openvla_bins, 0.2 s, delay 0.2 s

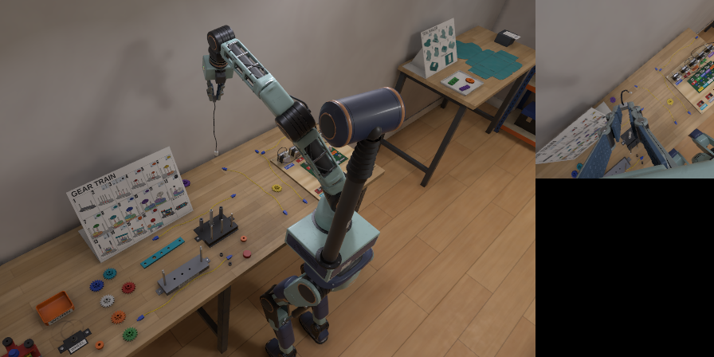R -193 -306 1505, -18 43 88, 95 -15 27, 16. Base. Camera 1384, 9 -70 -71

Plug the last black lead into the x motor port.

132 127 130 128 127 127 0 128 128 128
